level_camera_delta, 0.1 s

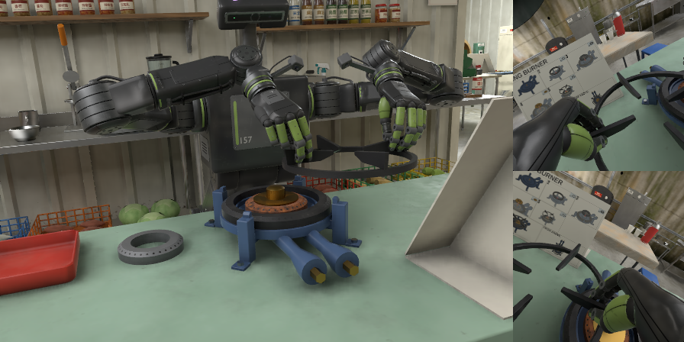R 73 183 816, 26 96 -6, 31 -14 -94, 2, tips 16 38 124, 27 54 126, 6 54 125, -10 43 56, -22 41 51. L 267 184 882, -17 96 -21, -31 15 94, 2, tips 15 -40 124, 22 -57 125, 3 -58 125, -12 -58 121, -28 -54 109. Base. Camera 325, -1 25 97, 100 5 0

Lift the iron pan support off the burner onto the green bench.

R552505525500499500498t501531485i494486494m499487493r500499500l501499501 L553505524500499499498t504472485i499516493m501508496r500504498l501500500 B500500500
